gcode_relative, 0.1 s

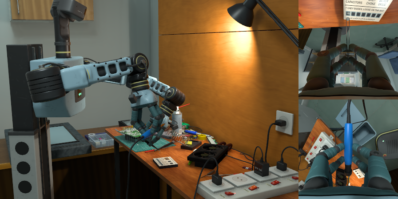R 420 -355 226, 21 -17 -96, -92 31 -25, 13, tips 19 -14 131, 19 15 130, -19 15 130, -19 -15 130. L 401 -50 101, -55 -20 -81, 34 -94 0, 3, tips 19 9 131, 19 -10 131, -19 -8 131, -19 8 130. Base. Camera 437 -1431 517, -2 98 -17, 100 1 -1

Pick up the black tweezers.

T1 G91 G1 X0.0 Y0.0 Z0.0 A0.0 B0.0 C0.0 S0.0
T2 G91 G1 X-2.4 Y-1.8 Z-6.2 A0.2 B-0.2 C-0.1 S0.0
